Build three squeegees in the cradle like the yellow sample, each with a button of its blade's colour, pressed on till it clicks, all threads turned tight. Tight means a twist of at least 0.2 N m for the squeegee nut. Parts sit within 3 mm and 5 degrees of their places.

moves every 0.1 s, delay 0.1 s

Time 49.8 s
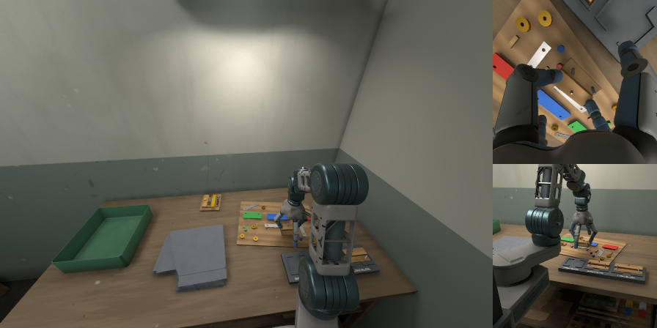C532 R554669376500600502400500494062t500459657i598500655m500541657r402500655e553557317

R506503454
R504504468499498500500
R503505478
R503505481499499500500
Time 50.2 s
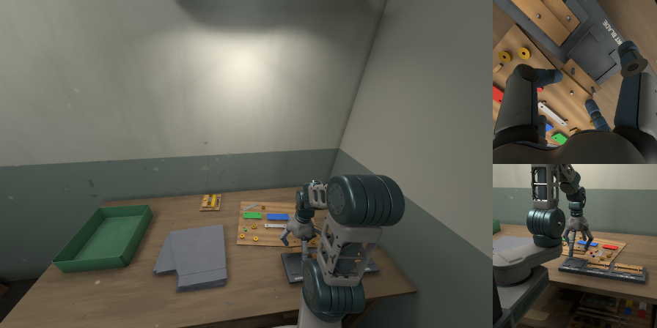C532 R556670360500600502400500491062t500459657i598500655m500541657r402500655e554555307

R503504481e518500487
R503508481e527501491
R504514481e523502498
R501512487e513502501
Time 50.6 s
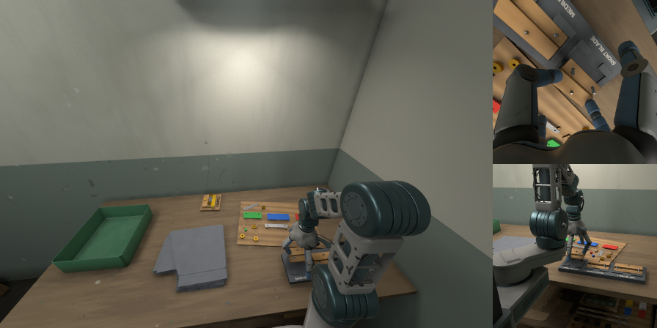C532 R557673352500600501400500490062t500459657i598500655m500541657r402500655e560555302

R499505495
hold
hold
R500502500499498500500
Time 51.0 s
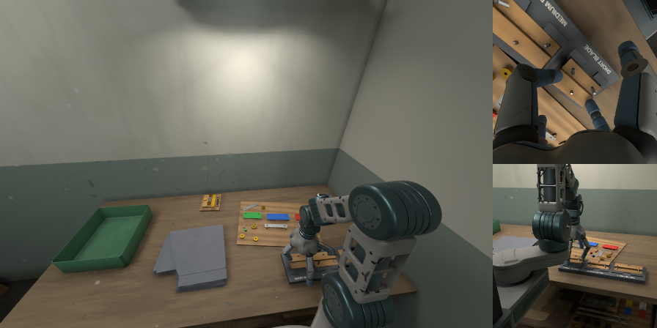C532 R557676348500600501400500490062t500459657i598500655m500541657r402500655e564555302

R500503500
R500504501500499501500
R499504500e504502503
R500505500e504502503
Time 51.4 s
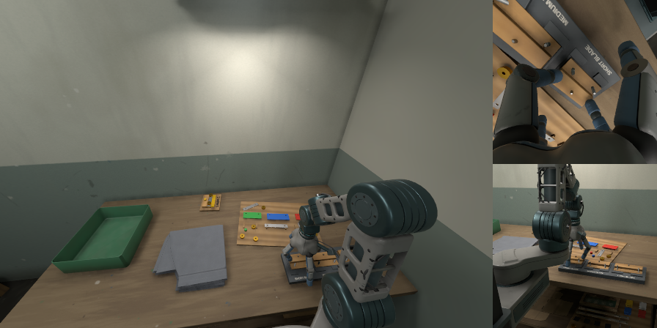C532 R557677348499600500401499488062t500459657i598500655m500541657r402500655e564555303

R500505500e502502504
R500504500e502502503
R500502500e502501502
Re501501501
